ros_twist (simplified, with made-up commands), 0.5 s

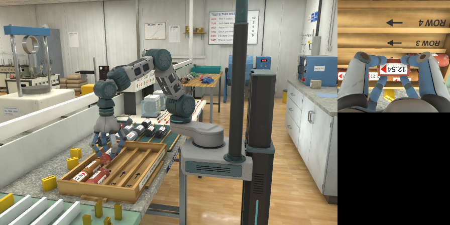R 449 257 103, 0 -1 -100, 71 70 0, 55, tips 0 -36 156, 37 0 156, 0 38 156, -38 0 156. Base. Camera -46 1262 537, 22 -94 -24, -97 -23 -1

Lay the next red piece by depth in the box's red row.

twist: {linear: {x: 0.005, y: 0.010, z: -0.073}, angular: {x: 0.00, y: 0.00, z: 0.00}}
gripper: {position: 0.041}
thumb: {thumb_x: 0.000, thumb_y: 0.000, thumb_z: 0.000}
index: {index_x: 0.000, index_y: 0.002, index_z: -0.002}
middle: {middle_x: 0.000, middle_y: 0.000, middle_z: -0.002}
ring: {ring_x: 0.000, ring_y: 0.000, ring_z: -0.002}
cmd_vel: {linear: {x: 0.000, y: 0.000}, angular: {z: 0.000}}
